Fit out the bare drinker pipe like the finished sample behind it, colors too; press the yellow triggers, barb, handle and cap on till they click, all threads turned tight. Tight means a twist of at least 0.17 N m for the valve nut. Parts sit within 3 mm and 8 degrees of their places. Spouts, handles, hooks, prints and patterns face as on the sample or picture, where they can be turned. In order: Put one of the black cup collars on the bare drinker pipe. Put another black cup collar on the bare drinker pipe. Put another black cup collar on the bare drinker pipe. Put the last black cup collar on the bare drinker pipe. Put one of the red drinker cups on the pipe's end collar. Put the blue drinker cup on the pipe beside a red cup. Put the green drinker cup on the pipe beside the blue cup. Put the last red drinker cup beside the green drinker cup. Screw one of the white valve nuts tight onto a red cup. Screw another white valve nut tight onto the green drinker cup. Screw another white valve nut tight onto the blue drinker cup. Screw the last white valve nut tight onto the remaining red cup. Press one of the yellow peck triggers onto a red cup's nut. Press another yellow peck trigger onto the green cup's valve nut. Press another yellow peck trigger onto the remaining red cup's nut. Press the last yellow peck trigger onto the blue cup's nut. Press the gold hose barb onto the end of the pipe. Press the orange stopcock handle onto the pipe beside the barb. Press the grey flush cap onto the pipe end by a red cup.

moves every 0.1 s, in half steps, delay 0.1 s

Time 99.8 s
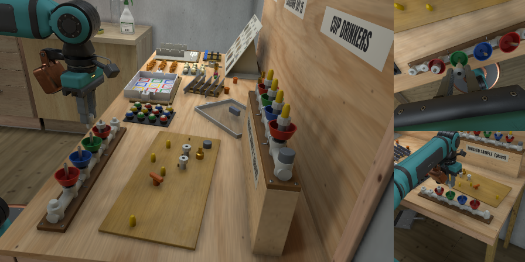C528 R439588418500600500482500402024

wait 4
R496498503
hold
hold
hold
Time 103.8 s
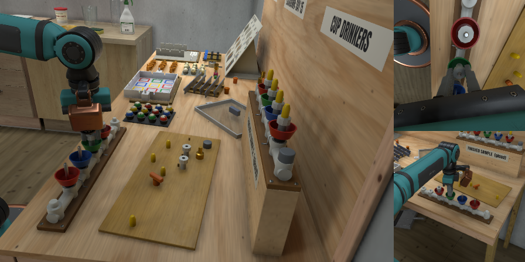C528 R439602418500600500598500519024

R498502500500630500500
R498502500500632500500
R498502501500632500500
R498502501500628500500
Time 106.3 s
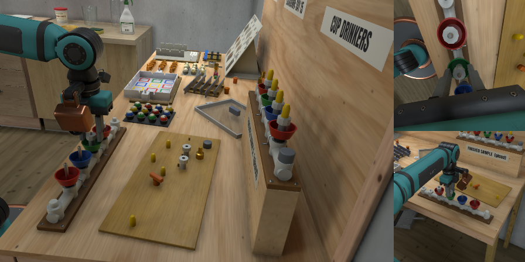C528 R439602418500600499600500507035

R498498500500370500500
R498498499500370500500
R498498499500370500500
R499498501500370500500
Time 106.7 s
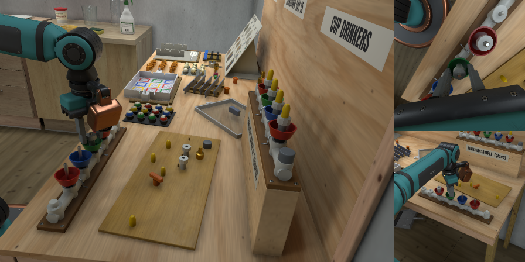C528 R439602418500600500562500578035

R498498501500370500500
R498498501502370499500
R498498500502370500500
R498498500500370500500
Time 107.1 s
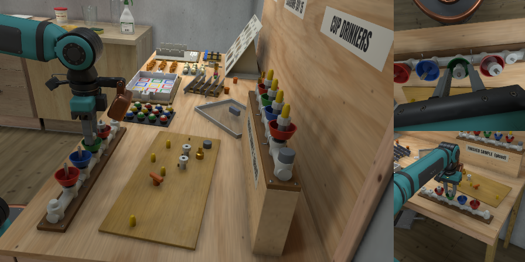C528 R439602418500600500484500599035

R498498499500370500500
R498498499500370500500
R497498500500370500500
R497498500500370500500
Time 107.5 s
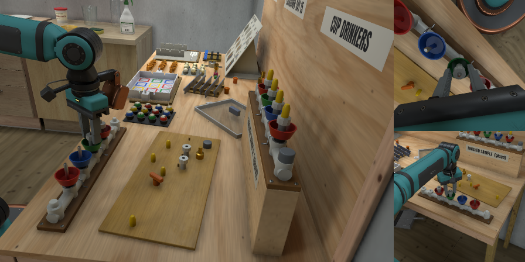C528 R439602418500600500416500554035

R498498501500370500500
R500498500501370502500
R500498500500370500500
R498498500500370500500
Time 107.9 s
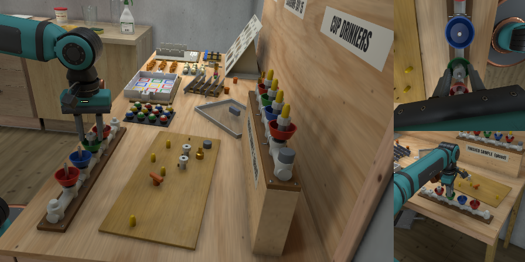C528 R439602418500600500403500474035

R496498499500370500500
R497498501500372500500
R500498500500388500500
R498498501500410500500
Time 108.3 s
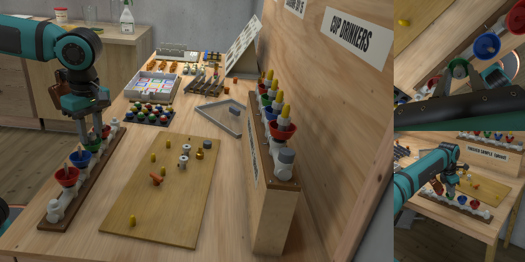C528 R439602418500600500453500412035

R497498499500446500500
hold
hold
R498498500498500500485
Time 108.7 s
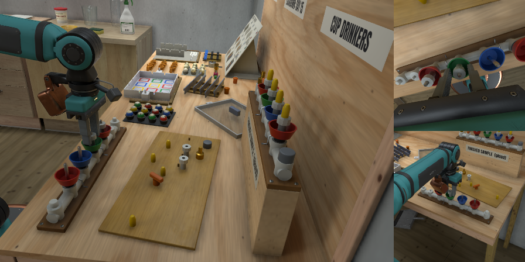C528 R439602418500600500484500401035

hold
hold
hold
R498498500500506500496
R498498500500528500500
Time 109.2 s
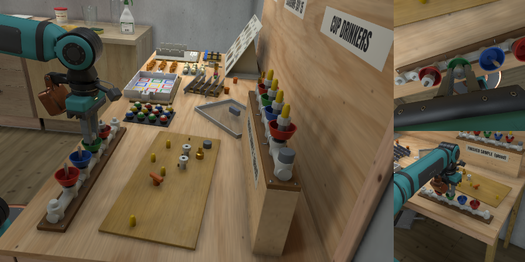C528 R439602418500600500484500401024

R498498500500558500500
R498498500500590500500
R498498501500612500500
R498498501500626500500
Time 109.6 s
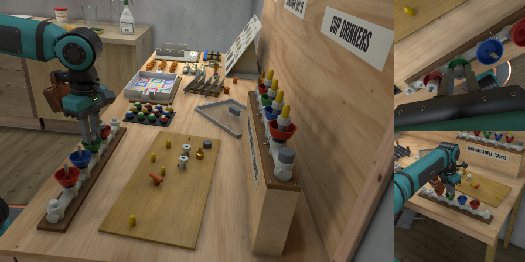C528 R439602418500600500454500411024

R498498501500630500500
R499498502500630500500
R497498501500630500500
R498498499500630500500
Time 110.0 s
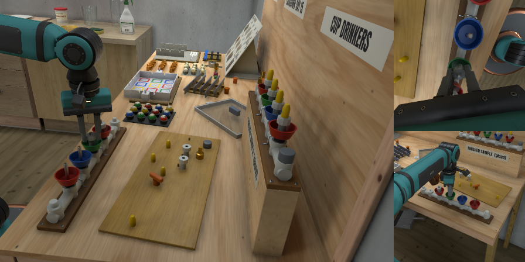C528 R439602418500600500404500473024

R498498500500630500500
R498498500500630500500
R498498501500630500500
R498498501500630500500
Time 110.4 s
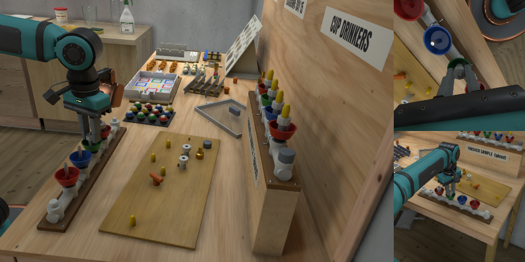C528 R439602418500600500415500553024

R499498501500630500500
R499498502500630500500
R500496500500630500500
R498496500500630498500
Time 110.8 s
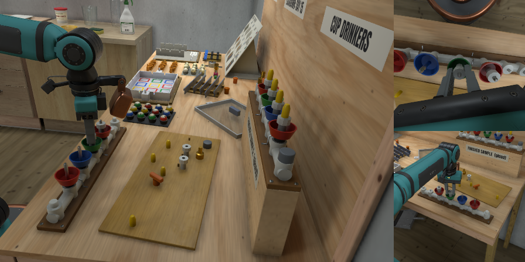C528 R439602418500600500482500598024

R498496500500630498500
R498496500500630498500
R498496501500630500500
R500496500500630500500
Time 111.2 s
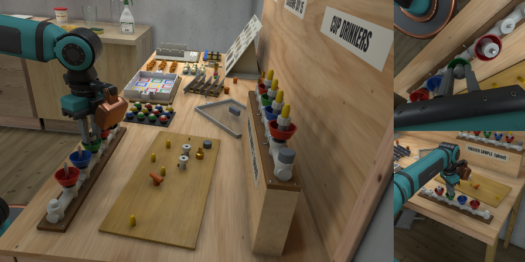C528 R439602418500600500561500580024

R500496500500630500500
R498496499498630499500
R498496499498630499500
R498496500500630500500
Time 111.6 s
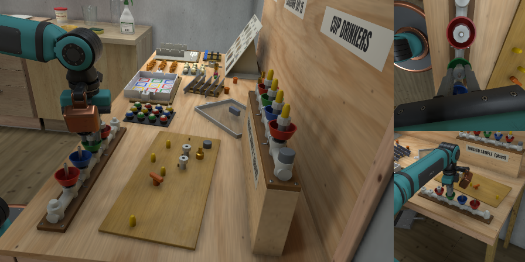C528 R439602418500600500600500509024

R498496500500630500500
R498496501500630500500
R498496501500628500500
R499496501500612500500
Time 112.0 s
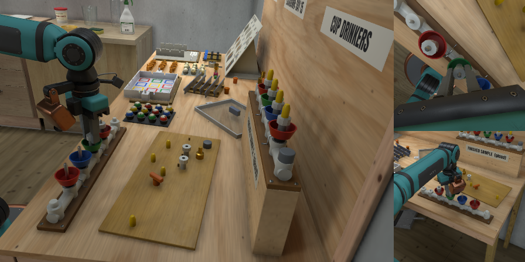C528 R439602418500600500573500432024

R498496499500590500500
R498496499500554500500
hold
R498496500500506500500
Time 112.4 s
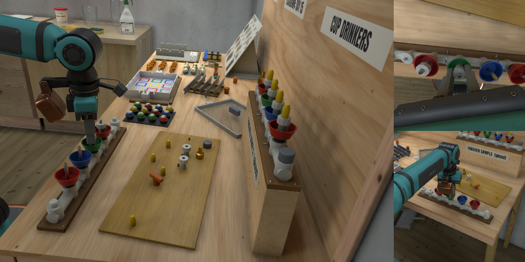C528 R439603418500600500522500402024

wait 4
R498494500
hold
hold
R498494500500500500511
hold
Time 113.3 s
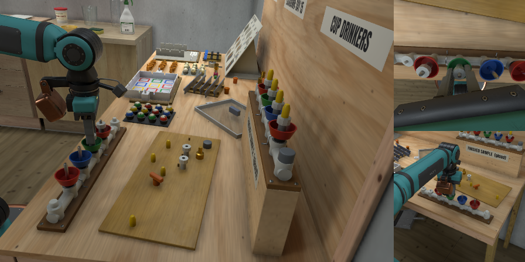C528 R439603418500600500520500402024

hold
hold
R498498500500484500500
R498498500500458500500
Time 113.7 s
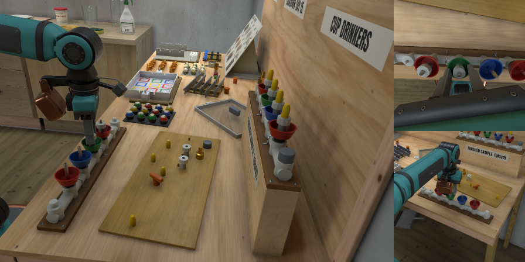C528 R439602418500600500520500402035

R498498500500426500500
R500498500500398500500
R499498502500380500500
R499498502500372500500
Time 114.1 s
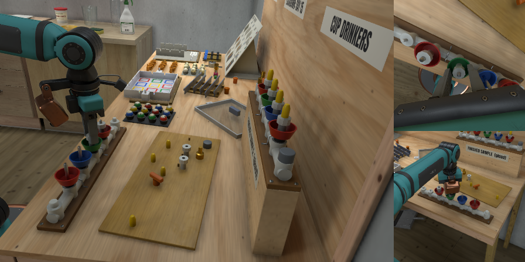C528 R439602418500600500564500423035

R497500500500370500500
R497498499499368498500
R497498499499370498500
R498498500500370500500
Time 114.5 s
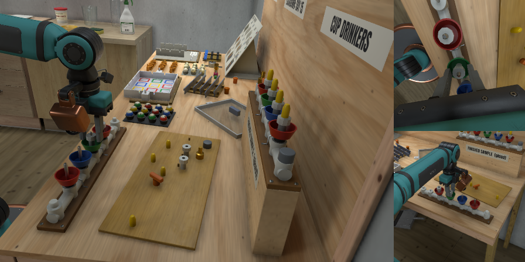C528 R439602418500600500600500496035

R498498500500370500500
R498498501500370500500
R497498501501370498500
R497498500500370500500
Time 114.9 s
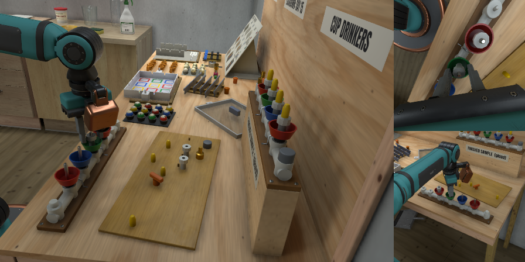C528 R439602418500600500570500571035

R499498498500370500500
R498498501500370500500
R498498500502370500500
R498498500502370500500
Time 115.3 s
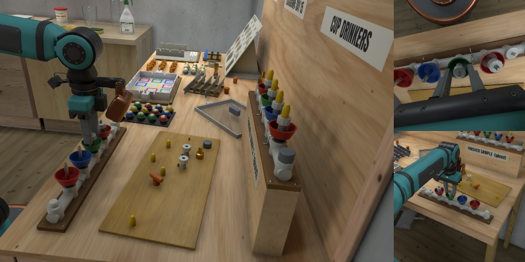C528 R439602418500600500494500600035

R498498500500370500500
R498498499500370500500
R497498501500370500500
R499498499500370500500
